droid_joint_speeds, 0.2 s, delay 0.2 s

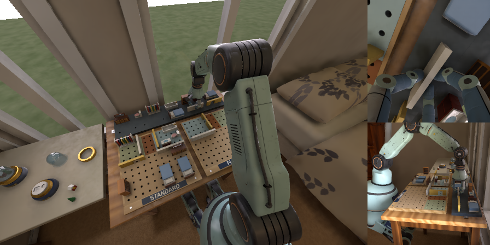R joints 15 32 83 4 54 -13, 531 -144 31, 0 0 -100, 100 -6 0, 17, tips 0 -17 146, 14 8 147, -14 8 147. Torso joints 158. Base. Camera 48 177 602, 54 -27 -80, -44 -90 0

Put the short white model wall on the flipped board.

[0.00, 0.00, 0.00, 0.00, 0.00, 0.00, 1.00, 0.000, 0.072, -0.028, -0.057, -0.032, -0.043, 0.059, -0.034, -0.043, 0.000, 0.000, 0.000, 0.00]
